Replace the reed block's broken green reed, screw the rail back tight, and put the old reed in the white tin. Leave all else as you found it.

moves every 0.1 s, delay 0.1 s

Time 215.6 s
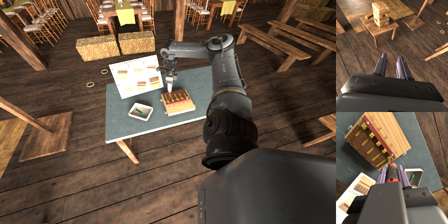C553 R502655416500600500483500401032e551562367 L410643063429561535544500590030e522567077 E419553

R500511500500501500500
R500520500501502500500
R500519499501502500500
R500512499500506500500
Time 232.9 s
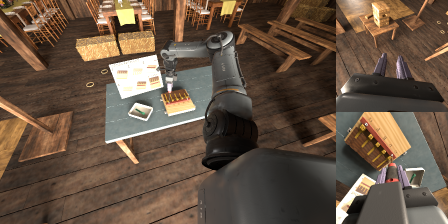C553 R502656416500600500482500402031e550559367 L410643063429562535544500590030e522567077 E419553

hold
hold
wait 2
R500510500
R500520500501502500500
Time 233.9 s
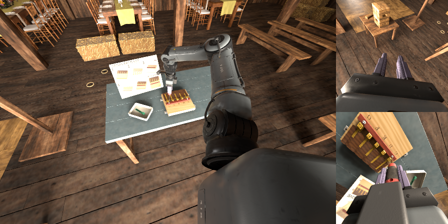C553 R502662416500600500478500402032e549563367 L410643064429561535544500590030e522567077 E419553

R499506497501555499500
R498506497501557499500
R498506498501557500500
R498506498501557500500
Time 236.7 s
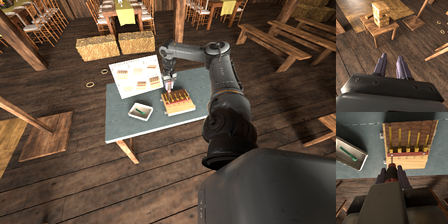C553 R500656418500600500586500551031e549568368 L410643063429561535544500590030e522567078 E419553

R497500498500445500500
R499500498500444500500
R500500497500444500500
R501500497501444500500
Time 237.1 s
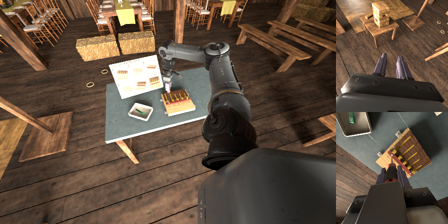C553 R499656417500600500519500598031e549569368 L410643063429561535544500590030e522567077 E419553

R501500497500444500500
R501500498500444500500
R502500498500445500500
R502499498500446500500
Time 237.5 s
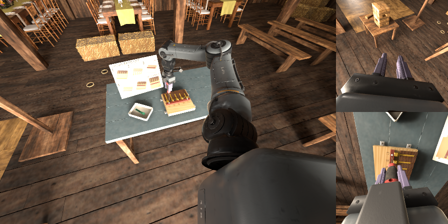C553 R500656416500600500438500579031e550566367 L410643063429561535544500590030e522567077 E419553

R502499499500455500500
R501500500500467500500
R501500500500482500500
hold
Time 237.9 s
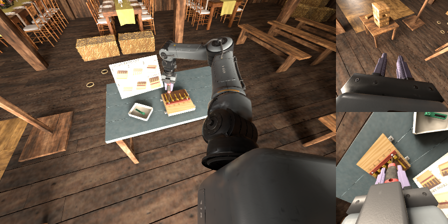C553 R500656415500600500402500522031e551564367 L410643063429561535544500590030e522567077 E419553

R500500500500499500500
R500500500
hold
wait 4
R500510501500501500500
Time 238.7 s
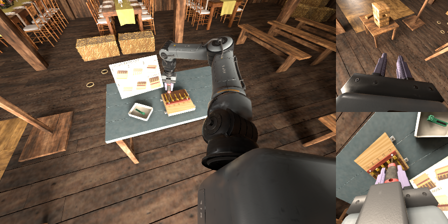C553 R500656415500600500401500517031e551564367 L410643063429561535544500590030e522567077 E419553

R500519501500502500500
R499518500500502500500
R499512500500506500500
R499506501500525500500
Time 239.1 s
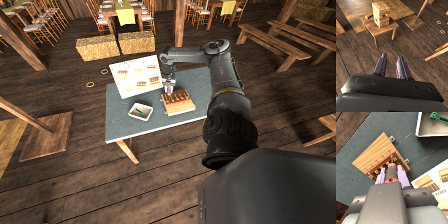C553 R500662415500600500402500520032e549566368 L410643063429561535544500590030e522567077 E419553

R498505501500546500500
R498505501501555500500
R499505501501556500500
R499505502501557500500
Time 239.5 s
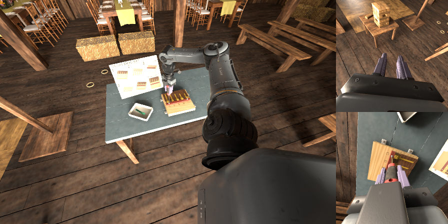C553 R500663416500600499436500577031e549568368 L410643064429561535544500590030e522567077 E419553

R499505502501557500500
R500505502501557500500
R501505502500557500500
R501505502500557500500
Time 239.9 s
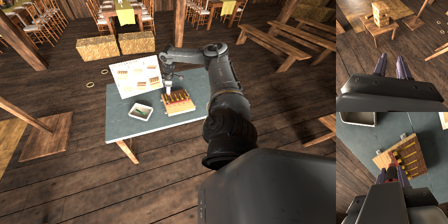C553 R499663417500600500516500599031e548569368 L410643064429561535544500590030e522567077 E419553

R502505502500556499500
R502505501501548499500
R502505500501537500500
R501505500500522500500
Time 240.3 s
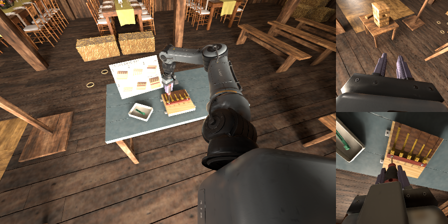C553 R500663418500600500578500563032e548570368 L410643064429561535544500590030e522567077 E419553

R500500499500494500500
hold
hold
hold
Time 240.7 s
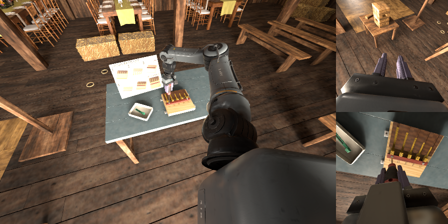C553 R500662418499600500577500563032e549570368 L410643063429561535544500590030e522567077 E419553

hold
R500494499 L501501509499501500514
R499487498 L502501521499503500500
R493479495499499501500 L502502538498506500500
